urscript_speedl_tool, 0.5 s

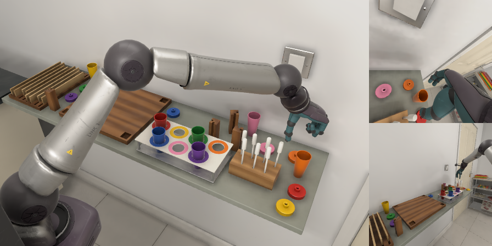R 324 600 688, -1 100 1, 94 1 33, 66, tips 15 6 125, 24 87 125, 6 87 125, -10 40 66, -21 39 59. Base. Camera 762, 0 63 78, 100 1 0

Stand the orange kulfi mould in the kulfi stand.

speedl(in_tool([-0.016, 0.019, 0.081, -0.01, -0.01, 0.00]), a=5)
rq_move(78)
set_thumb([0.000, 0.000, 0.000])
set_index([0.000, 0.000, 0.000])
set_middle([0.000, 0.000, 0.000])
set_ring([0.000, 0.000, 0.000])
set_little([0.000, 0.000, 0.000])
set_base([0.000, 0.000, 0.000])
